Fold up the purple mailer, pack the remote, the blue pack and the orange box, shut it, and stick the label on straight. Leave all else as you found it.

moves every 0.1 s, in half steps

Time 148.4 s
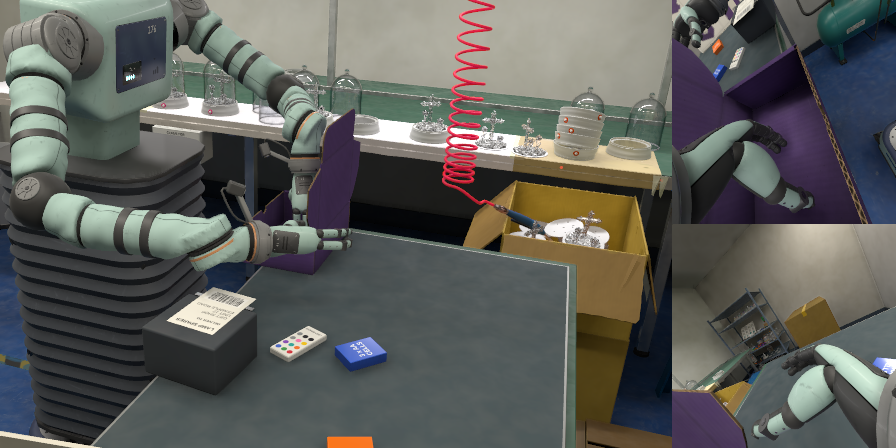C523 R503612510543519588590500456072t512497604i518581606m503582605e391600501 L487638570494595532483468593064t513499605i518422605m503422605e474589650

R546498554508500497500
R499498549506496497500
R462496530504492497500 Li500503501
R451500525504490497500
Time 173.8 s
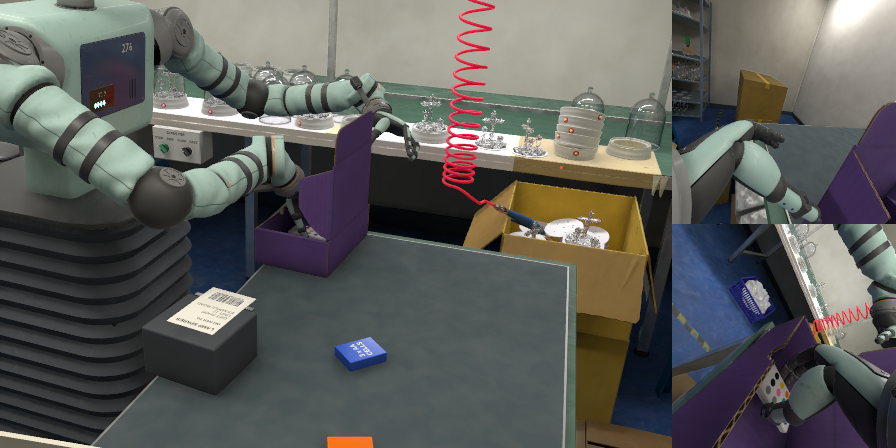C523 R493638566529595489537500593035t513514605i517563605m503561606e440591484 L531603593474550417405500530081t513510603i518412605m503411606e452595663

R498520500t499507499i500499500m500493498
R498510498t500502500i500499500m500498500
Rt500499500i500501500m500501500
Ri500502500
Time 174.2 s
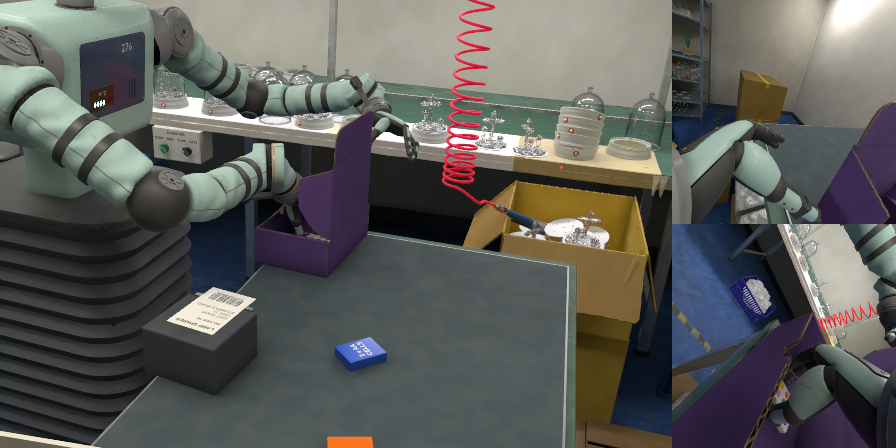C523 R493641567529595489537500593037t513513605i517563605m503562606e440592484 L531603593474549417405500530081t513510603i518412605m503411606e452595663

Rt500499500i500503500m500502500
Rt500498500i500503500m500503500
Rt500495499i501507500m500507499
Rt500497499i501508500
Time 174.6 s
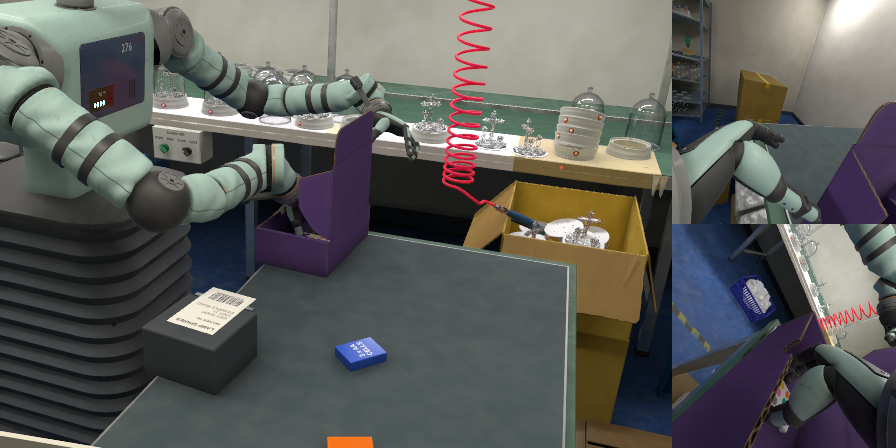C523 R493641566529595489537500593045t512509604i517566605m503567606e440593484 L531603593474549417405500530081t513510603i518412605m503411606e452595663

Rt500498500i501508501
Ri501507500
Rt500501500i501506500m501500500
hold
Ri502505500
hold
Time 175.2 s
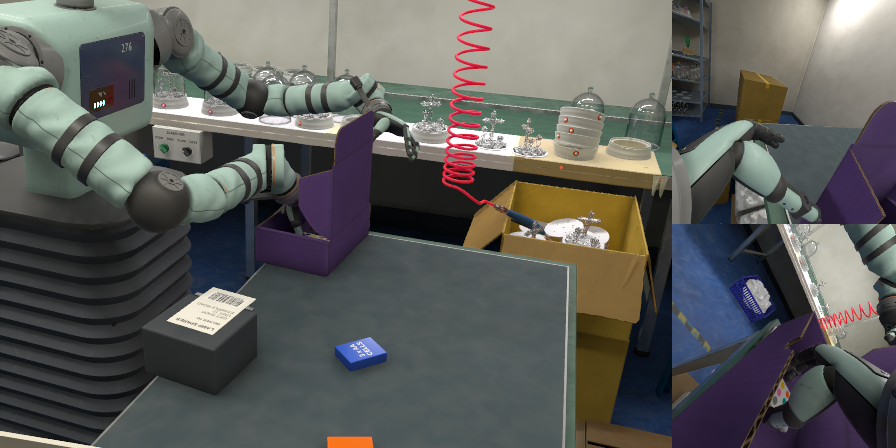C523 R493641566529595489537499593048t512510604i518571605m504570605e440593484 L531603593474549417405500530081t513510603i518412605m503411606e452595663

R498492500
R498456500
R498416498i500498500
R498402498i499495500
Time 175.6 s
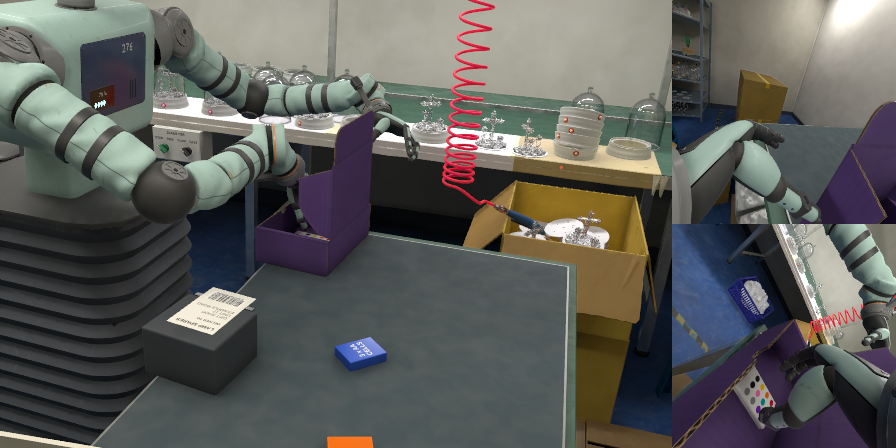C523 R493629566529595488537500593049t512510604i519574605m504570605e442588483 L531603593474549417405500530081t513510603i518412605m503411606e452595663

R498410498
R498440498
R498474498
R498490500
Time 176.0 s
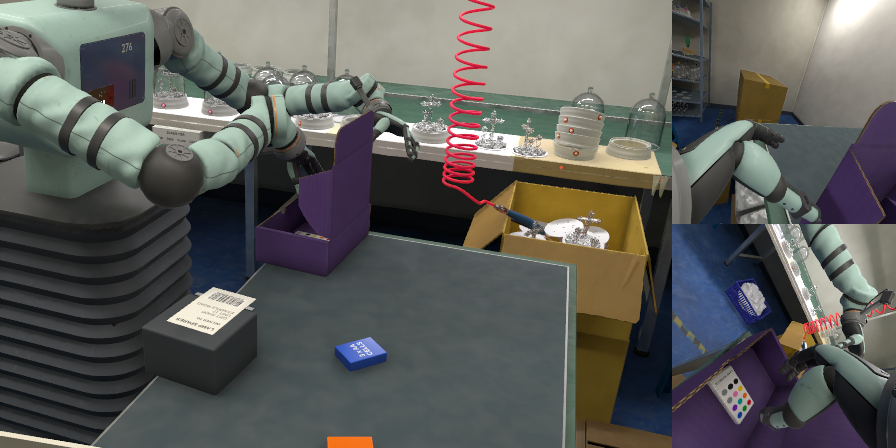C523 R493619566529595488537500593048t512510604i518570605m504570605e445582482 L531603593474549417405500530081t513510603i518412605m503411606e452595663

hold
hold
hold
R473496463505506505500t500494500i500505500m500505500
R451496426509514509500t500488500i500510500m500511500
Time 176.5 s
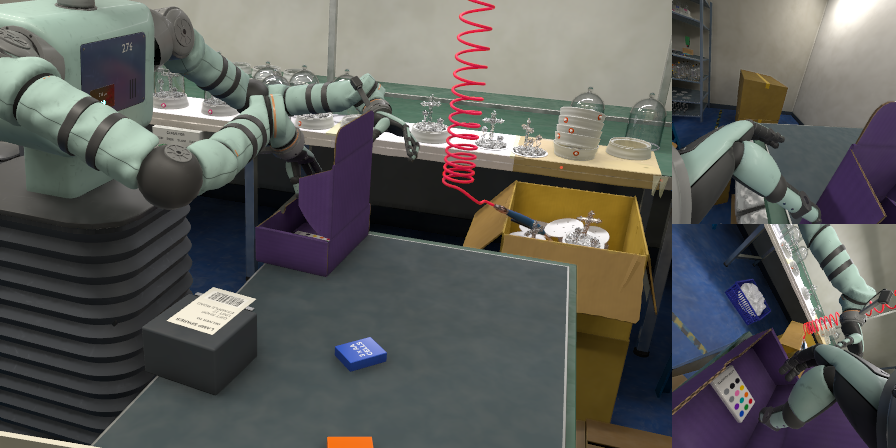C523 R491619564527596489539499592050t512509604i518571605m504571605e444582478 L531603593474549417405500530081t513510603i518412605m503411606e452595663

R444498413510516511500t500484500i500512501m500515500
R444498413510516511500
R444498417510516511500i500506500
R446500417508516511500
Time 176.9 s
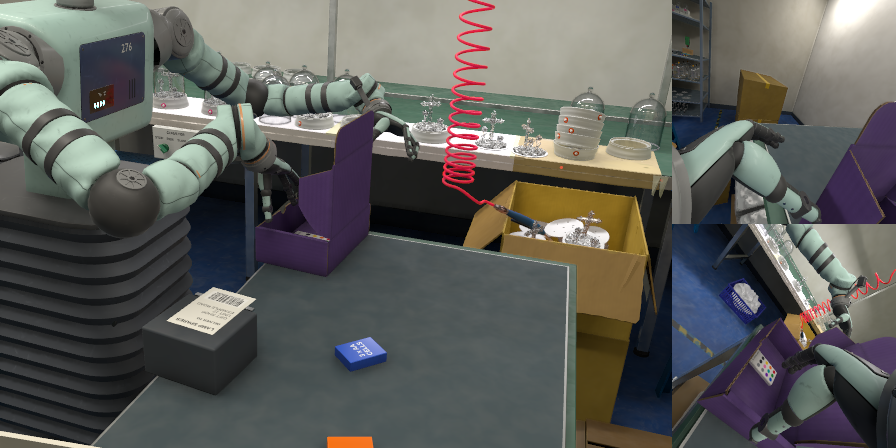C523 R479619545519598494550496586079t512493604i518584606m504585605e433584459 L531603593474550417405500530081t513510603i518412605m503411606e452595663

R455500411508516511500
R469502407510516513500
R490504402510516513500
R513506401508516511500
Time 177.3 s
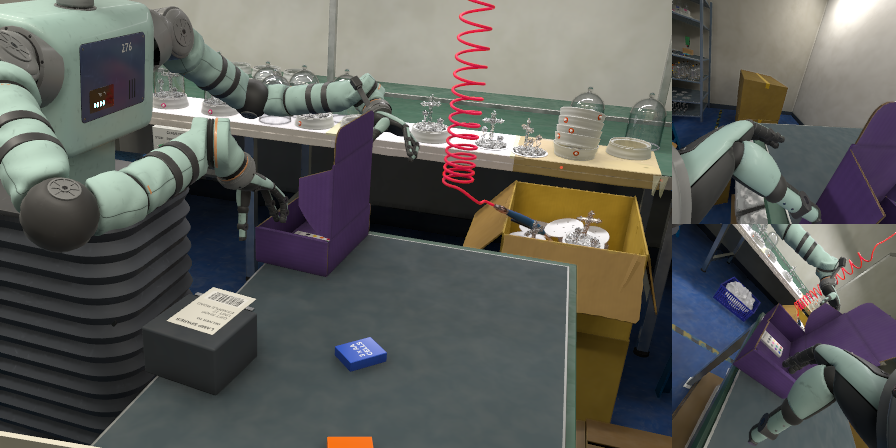C523 R473619525510599499561495579080t512493604i518585606m504585605e418582443 L531603593474549417405500530081t513510603i518412605m503411606e452595663

R534506410508516511500
R549506416510516511500
R557508419509516509500
R560508421507516509500
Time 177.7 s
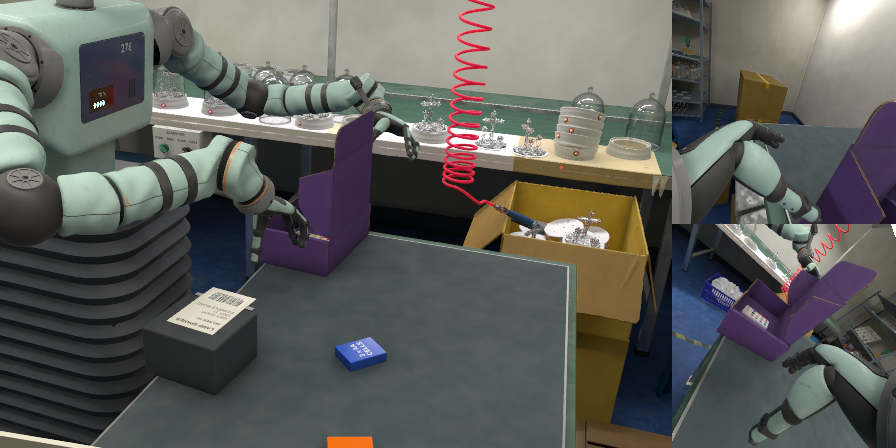C523 R483622506502600505570495571080t512493604i518585606m504586605e413577438 L531603593474549417405500530081t513510603i518412605m503411606e452595663

R558506421507516509500
R558506421509516509500
R558508423509516509500
R560508423507516509500
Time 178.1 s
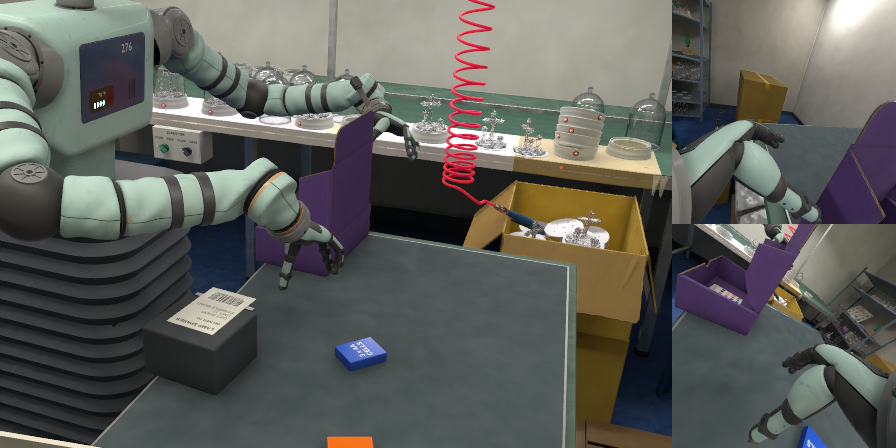C523 R497624489495599513579496562080t512493604i518585606m504586605e415576439 L531603593474550417405500530081t513510603i518412605m503411606e452595663

R560508423507516509500
R558508423507516509500
R556506426507516509500
R549506433507514509500
